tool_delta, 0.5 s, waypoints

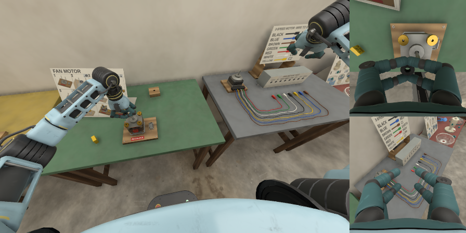R 518 206 492, 58 57 58, 71 0 -71, 28, tips 18 -22 131, 19 22 131, -19 22 131, -19 -23 131. L -247 470 361, 0 100 -1, 99 0 17, 0, tips 19 5 109, 19 -6 109, -19 -6 108, -19 6 108. Base. Camera 1445, 0 79 61, 100 0 0

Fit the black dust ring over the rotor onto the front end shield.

R500500499500500500499t500500500i500500500m500500500r500501500 L508522503499501500500t500497498i500505496m500504497r500496497 B500500500
